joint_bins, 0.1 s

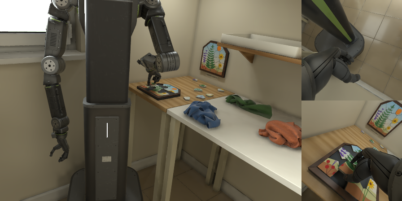R joints -48 13 -1 132 -26 -62 81, 245 -289 859, 18 11 -98, 54 -84 0, 23, tips 12 15 105, 13 63 105, 5 38 53, -8 35 47, -18 35 43. L joints -7 15 -105 27 -21 -13 35, -64 266 530, -8 60 -80, 6 80 60, 40, tips 13 -13 104, 18 -66 105, 3 -66 106, -10 -66 102, -23 -68 92. Torso joints 853. Base. Camera -1234 24 1335, 91 -19 -37, -18 -98 8

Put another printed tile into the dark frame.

128 129 125 126 125 130 132 25 128 128 128 128 128 128 128 128 128 128 128 128 128 128 128 128 128 128 128 128 128 128 127 128 128 128 128 128 128 128 128 128 128 128 128 128 128 128 128 128 128 128
